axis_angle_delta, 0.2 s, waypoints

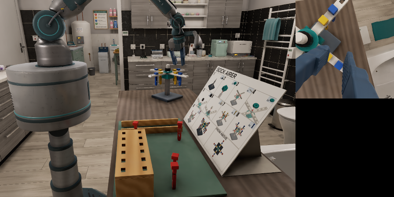R 721 -65 239, 30 16 -94, 60 -80 6, 30. Base. Camera -20 -1060 413, 43 85 -31, 89 -46 -1

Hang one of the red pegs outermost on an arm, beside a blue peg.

position: -6.8 -9.3 -1.2; rotation: -0.36 0.04 0.93 23.4; gripper: 2.7
base: 0.1 0.0 0.0
